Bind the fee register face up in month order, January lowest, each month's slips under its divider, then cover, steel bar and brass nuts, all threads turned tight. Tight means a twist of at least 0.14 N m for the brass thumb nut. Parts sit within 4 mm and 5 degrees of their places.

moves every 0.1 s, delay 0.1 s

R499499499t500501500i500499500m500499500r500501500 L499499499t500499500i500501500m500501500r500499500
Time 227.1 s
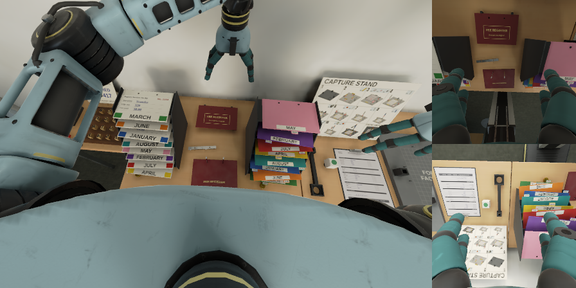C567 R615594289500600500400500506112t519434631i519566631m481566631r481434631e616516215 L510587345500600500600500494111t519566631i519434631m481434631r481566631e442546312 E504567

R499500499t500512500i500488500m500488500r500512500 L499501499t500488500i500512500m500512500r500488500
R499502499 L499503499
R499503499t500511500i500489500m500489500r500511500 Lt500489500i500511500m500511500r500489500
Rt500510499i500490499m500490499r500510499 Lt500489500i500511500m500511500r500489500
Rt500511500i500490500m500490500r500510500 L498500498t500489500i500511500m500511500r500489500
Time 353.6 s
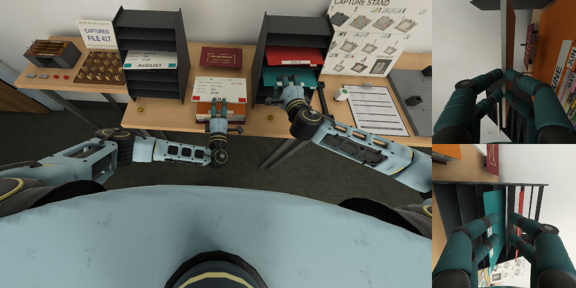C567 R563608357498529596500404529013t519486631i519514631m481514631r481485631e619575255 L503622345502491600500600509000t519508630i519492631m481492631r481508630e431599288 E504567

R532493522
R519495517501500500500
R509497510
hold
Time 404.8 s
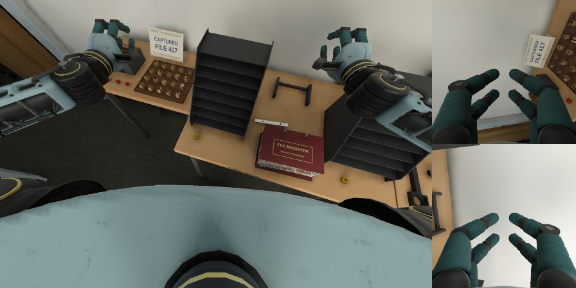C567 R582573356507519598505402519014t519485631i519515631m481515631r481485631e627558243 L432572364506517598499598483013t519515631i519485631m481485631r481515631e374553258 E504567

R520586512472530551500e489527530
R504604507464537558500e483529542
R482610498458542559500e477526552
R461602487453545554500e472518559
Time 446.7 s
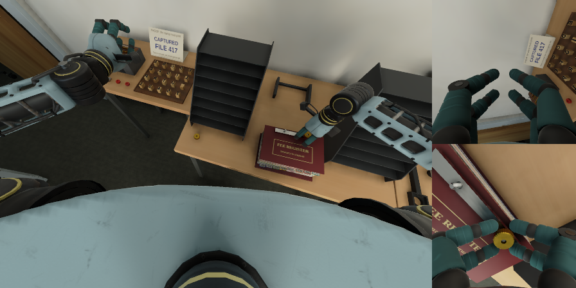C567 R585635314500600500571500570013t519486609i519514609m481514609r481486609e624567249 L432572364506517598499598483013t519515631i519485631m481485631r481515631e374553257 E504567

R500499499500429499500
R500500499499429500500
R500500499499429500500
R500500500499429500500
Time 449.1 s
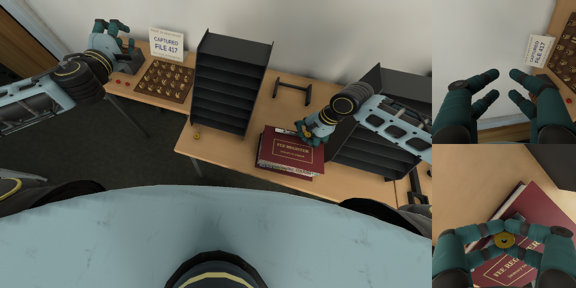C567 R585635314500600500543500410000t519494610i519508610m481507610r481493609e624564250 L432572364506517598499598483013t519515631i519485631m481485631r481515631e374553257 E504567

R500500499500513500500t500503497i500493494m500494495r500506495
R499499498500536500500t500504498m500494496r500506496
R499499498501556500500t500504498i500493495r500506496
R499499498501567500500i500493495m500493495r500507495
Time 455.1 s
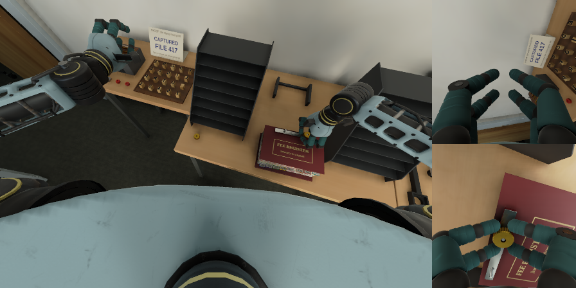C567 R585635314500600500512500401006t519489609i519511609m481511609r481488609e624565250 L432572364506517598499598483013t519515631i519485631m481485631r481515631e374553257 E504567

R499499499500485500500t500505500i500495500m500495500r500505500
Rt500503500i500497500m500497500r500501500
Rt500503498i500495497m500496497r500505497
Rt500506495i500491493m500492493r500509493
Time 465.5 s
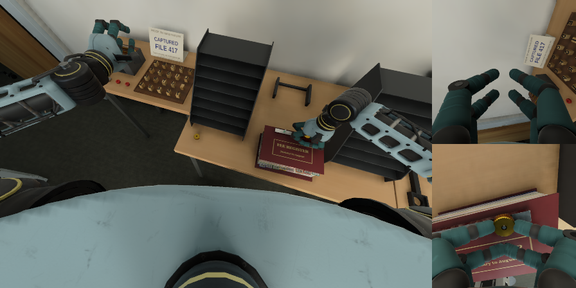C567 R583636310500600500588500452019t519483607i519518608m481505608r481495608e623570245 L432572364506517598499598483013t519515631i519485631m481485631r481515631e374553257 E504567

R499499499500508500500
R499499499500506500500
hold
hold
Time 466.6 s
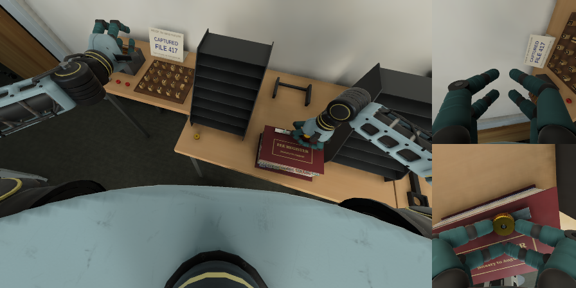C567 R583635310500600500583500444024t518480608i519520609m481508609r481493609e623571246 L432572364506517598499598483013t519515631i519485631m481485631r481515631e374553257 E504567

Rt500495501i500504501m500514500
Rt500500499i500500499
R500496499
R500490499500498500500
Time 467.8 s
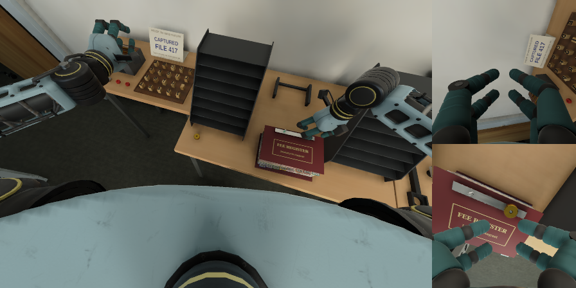C567 R583620310500600501596499527033t518476609i519524609m481524609r481476609e625564246 L432572364506517598499598483013t519515631i519485631m481485631r481515631e374553257 E504567

R501495499499443500500
R500496499500457500500
R500497499500473500500
R500498499
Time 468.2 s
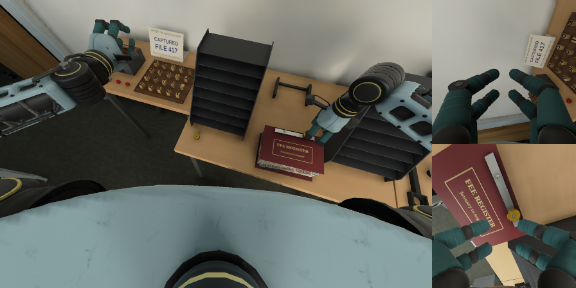C567 R583618310500600500556500583033t518476609i519524609m481524609r481476609e625563246 L432572364506517598499598483013t519515631i519485631m481485631r481515631e374553257 E504567

hold
R500499499500499500500
hold
hold
B500504500
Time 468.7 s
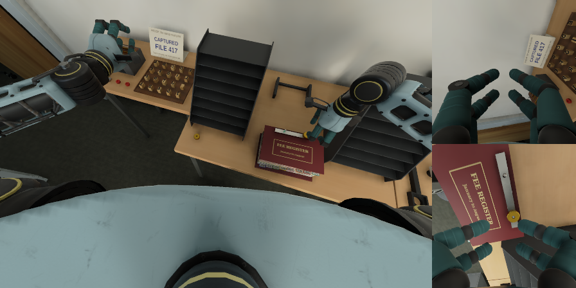C567 R583617310500600500546500589033t518476609i519524609m481524609r481476609e625563246 L432572364506517598499598483013t519515631i519485631m481485631r481515631e374553257 E504567

B498514500
B497528501
B495542501
B494552502
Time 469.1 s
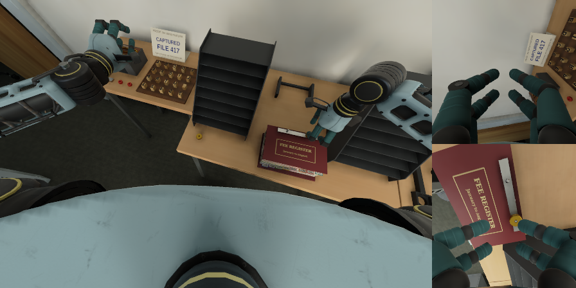C567 R582618310499600500546500589033t518476609i519524609m481524609r481476609e623563246 L431571364506517598499598483013t519515631i519485631m481485631r481515631e371553257 E504567

B494557502
B494556502
B494551501
B495542501
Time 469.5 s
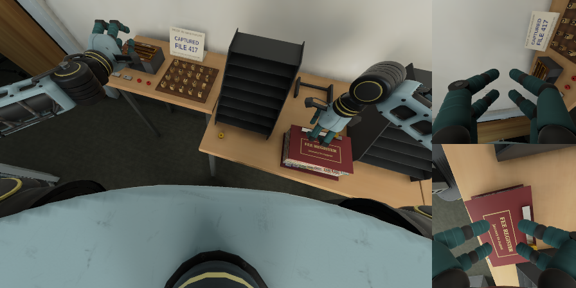C567 R583617310500600500546500589033t518476609i519524609m481524609r481476609e626563246 L432572364506517598499598483013t519515631i519485631m481485631r481515631e375553258 E504567

B497529500
B499514500
hold
hold
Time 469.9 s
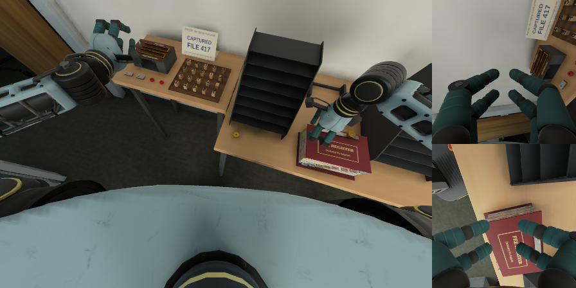C567 R584617310500600500546500589033t518476609i519524609m481524609r481476609e627563246 L433572364506517598500598483013t519515631i519485631m481485631r481515631e376553258 E504567

hold
hold
hold
hold
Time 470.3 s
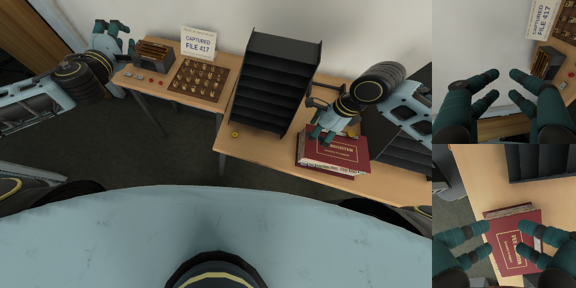C567 R582617310500600500546500589033t518476609i519524609m481524609r481476609e625563246 L432572364506517598499598483013t519515631i519485631m481485631r481515631e373553257 E504567

hold
hold
E495498
E475489
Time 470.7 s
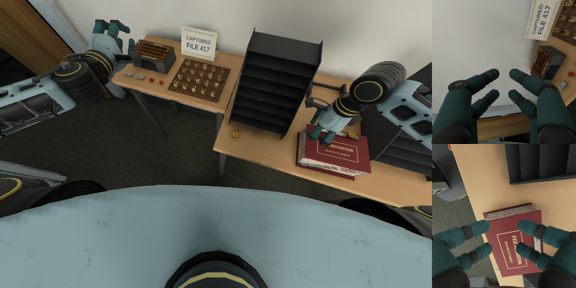C567 R583617310500600500546500589033t518476609i519524609m481524609r481476609e625563246 L432572364506517598499598483013t519515631i519485631m481485631r481515631e374553257 E504567

E444475
E409459
E382446
E366440
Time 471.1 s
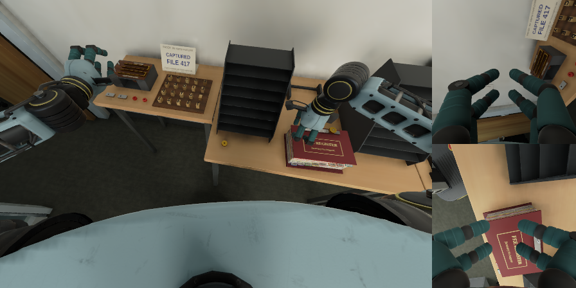C562 R568618322500600500529500596033t518476609i519524609m481524609r481476609e621564268 L410573348488517598502598483013t519515631i519485631m481485631r481515631e372554233 E493562

E366440
E382447
E412460
hold
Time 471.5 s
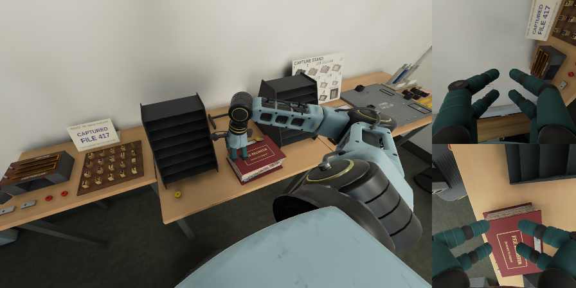C548 R511623341500600500475500597033t518476609i519524609m481524609r481476609e585569323 L363578280438517577511598487013t519515631i519485631m481485631r481515631e392558162 E461548

hold
hold
hold
hold
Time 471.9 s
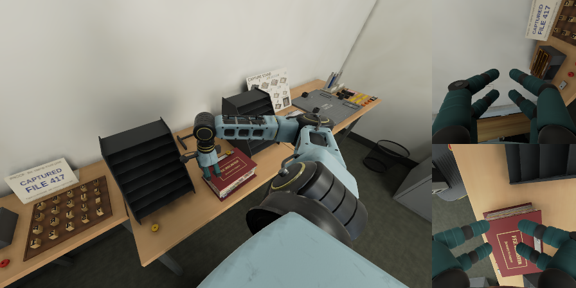C544 R491625341500600500458500591033t518476609i519524609m481524609r481476609e568570336 L357579255426517565513598489013t519515631i519485631m481485631r481515631e405560144 E451543

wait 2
R498494497500497500500t500501500i500499500r500501500
R494490494500492500500t500504499i500495498m500495498r500505498
R482492485500480500500t500504500i500496500m500496500r500504500
R469500475500468500500t500504499i500494498m500494498r500505498
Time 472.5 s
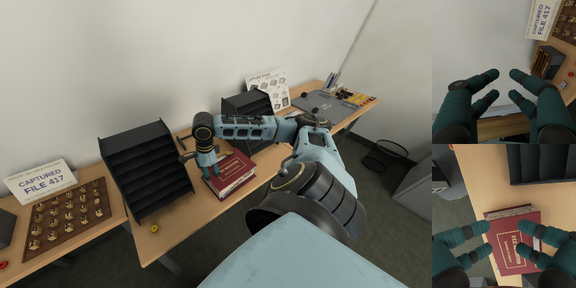C543 R490623340500600500455500589031t518477608i519523609m481523609r481477609e567571336 L356579255426517565513598489013t519515631i519485631m481485631r481515631e405560144 E451543

R458513467500458500500t500502501i500499501m500499501r500501501
R452522463500452500500t500503499i500495498m500495498r500505498
R450528461500447500500t500500501i500501501m500501501r500499501
R450530460501443501500r500499501
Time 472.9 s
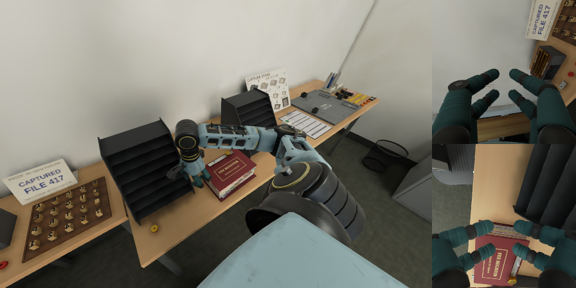C543 R478626331500600499421501561023t518481608i519519608m481519608r481481608e553583337 L356579255426517564513598489013t519515631i519485631m481485631r481515631e405560144 E451543

R451530460501442501500
R451531461500443501500
R452532461500447501500
R453533462500453501500
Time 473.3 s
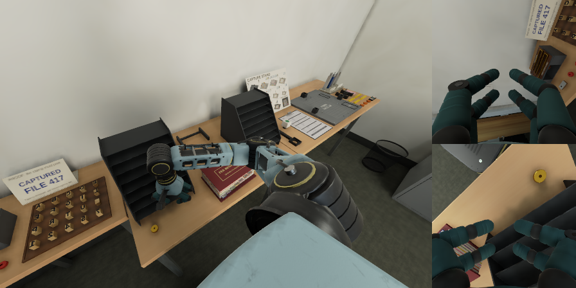C543 R460637317501600500400501497024t518480609i519520609m481520609r481480609e533593335 L357579255426517564513598489013t519515631i519485631m481485631r481515631e405560144 E451543

R457534465500463501500
R463533470500472501500
R474529479500483501500
R485522487
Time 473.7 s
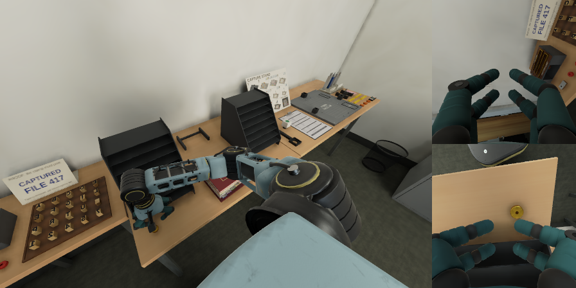C543 R445649305501600500413501450024t518480609i519520609m481520609r481480609e517597329 L357579255426517564513598489013t519515631i519485631m481485631r481515631e406560144 E451543

R494513495
R499506499
R501502500500500502500
hold
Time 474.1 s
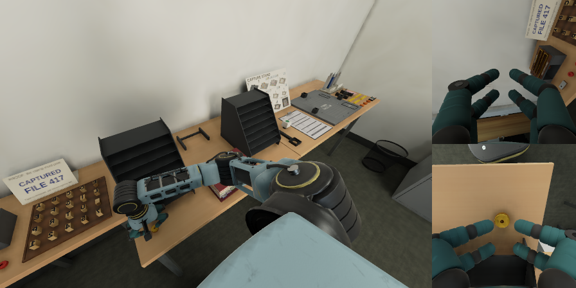C543 R440654302501600500417501444024t518480609i519520609m481520609r481480609e513598326 L357579255426517565513598489013t519515631i519485631m481485631r481515631e406560144 E451543

hold
R503504500
R503508500
R504513499499500500500
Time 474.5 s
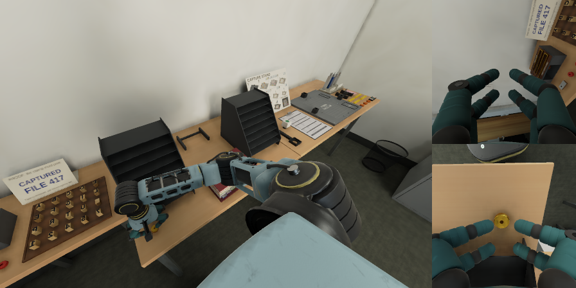C543 R440655302500600500417500444024t518480609i519520609m481520609r481480609e513598326 L357579255426517565513598489013t519515631i519485631m481485631r481515631e406560144 E451543

R504516498
R504517498
R504517499
R502514500
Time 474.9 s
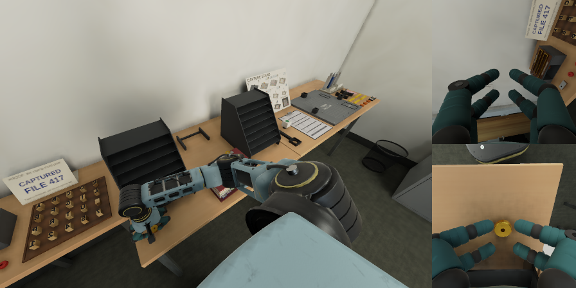C543 R441660301500600500417500444024t518480609i519520609m481520609r481480609e514600325 L357579255426517565513598489013t519515631i519485631m481485631r481515631e406560144 E451543

R501511500t500505500i500495500m500495500r500505500
hold
R501503500t500505500
Rt500505500i500495500m500495500r500505500
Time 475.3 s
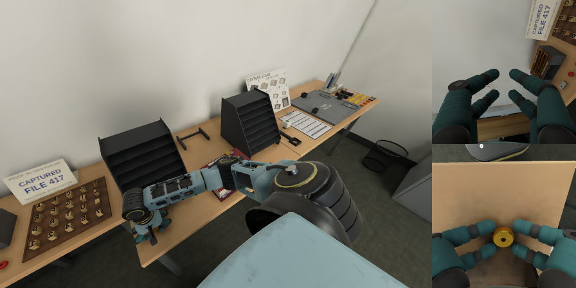C543 R442664301500600500417500444018t518483609i519517609m481517609r481483609e514601324 L357579255426517565513598489013t519515631i519485631m481485631r481515631e406560144 E451543

R502500500t500505500i500495500m500495500r500505500
Rt500505500
Rt500505500i500495500m500495500r500505500
Rt500505500i500495500m500495500r500505500
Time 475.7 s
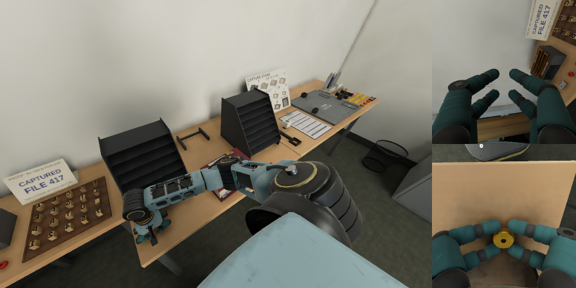C543 R442665301500600500417500444007t519489609i519512609m481512609r481488609e515601324 L357579255426517565513598489013t519515631i519485631m481485631r481515631e406560144 E451543

Rt500505500
Ri500495500m500501500r500499500
Rt500500499i500499500m500499500r500501500
Rt500501499i500497498m500497498r500503498
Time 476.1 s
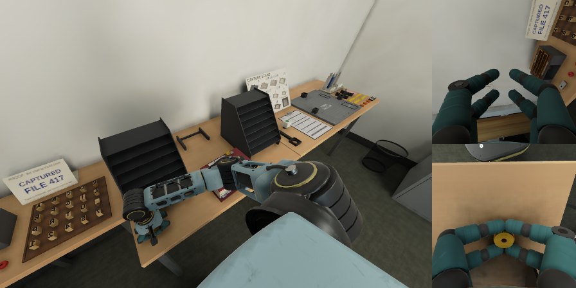C543 R442665301500600500417500444000t519494609i519508609m481509609r481491609e515601324 L357579255426517565513598489013t519515631i519485631m481485631r481515631e406560144 E451543

Rt500503497i500495496m500493496r500506496
Rt500503498i500496497m500495497
Rt500503498i500496497m500496497
Rr500504498
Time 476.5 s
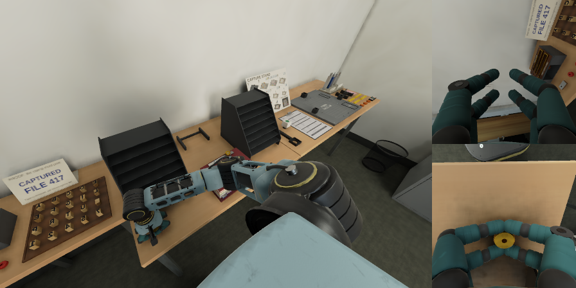C543 R442665301500600500417500444000t519494608i519507608m481506608r481493608e515601324 L357579255426517565513598489013t519515631i519485631m481485631r481515631e406560144 E451543

hold
hold
hold
hold
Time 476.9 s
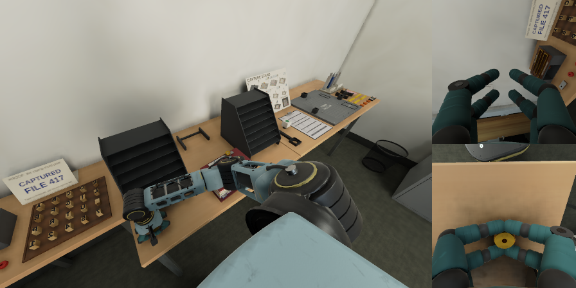C543 R442665301500600500417500444000t519495608i519507608m481506608r481494608e515601324 L357579255426517565513598489013t519515631i519485631m481485631r481515631e406560144 E451543

R501498500
R503494501500499500500
R507488503500497500500
R517481509500491500500
R528474514500484500500
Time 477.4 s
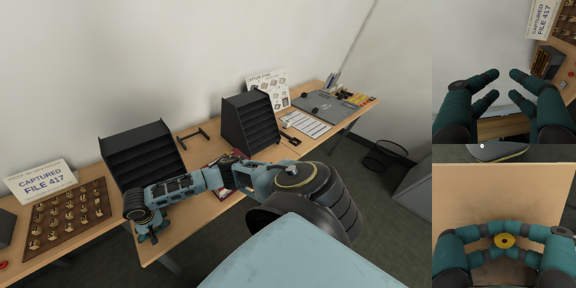C543 R443663301500600500418500443000t519495608i519507608m481506608r481494608e515601325 L357579255426517565513598489013t519515631i519485631m481485631r481515631e406560144 E451543

R539471522500477500500t500503498i500496497m500496498e535479527
R547471527500473500500i500495496m500495497r500504497e544474528
R552474531500471499500t500504498i500494496r500505497e550470526
R554476533500469499500t500504497m500494496r500505496
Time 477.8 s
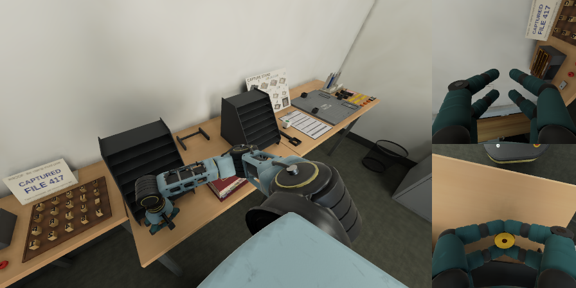C543 R454654308499600500433499425000t519495608i519507608m481506608r481494608e527595333 L357579255426517565513599489013t519515631i519485631m481485631r481515631e406560144 E451543

R554478535500466499500
R553479537500463499500
R550480540500457499500
R547481543500451499500
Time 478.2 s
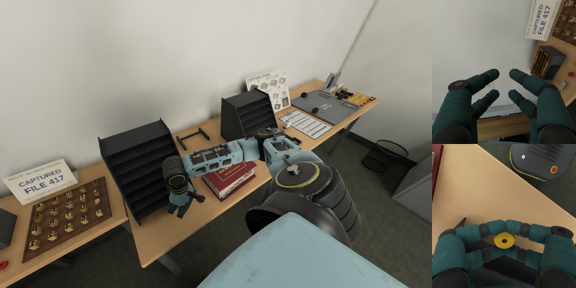C543 R472646320499600500467500406000t519495608i519507608m481506608r481494608e546583339 L357579255426517565513599489013t519515631i519485631m481485631r481515631e405560144 E451543

R541483547500444499500
R535485550500439499500
R527486553500436499500
R522487554501436500500
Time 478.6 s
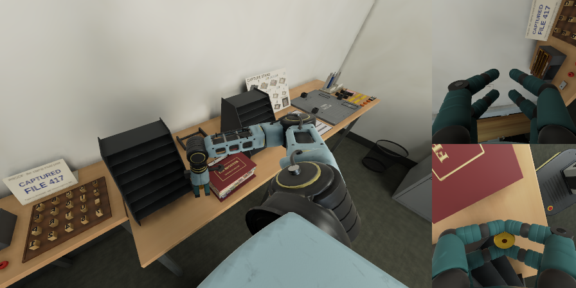C543 R486640335500600499530499405000t519495608i519507608m481506608r481494608e561570339 L356579255426517565513599489013t519515631i519485631m481485631r481515631e405560144 E451543

R518489553501440500500
R516491548501448500500
R512496537501464500500
R508501524501479500500
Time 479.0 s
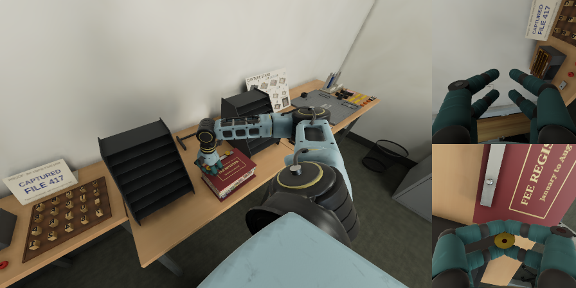C543 R493637354500600499585500448000t519495608i519507608m481506608r481494608e566565337 L356579255426517565513598489013t519515631i519485631m481485631r481515631e405560143 E451543

R504503512
hold
hold
hold
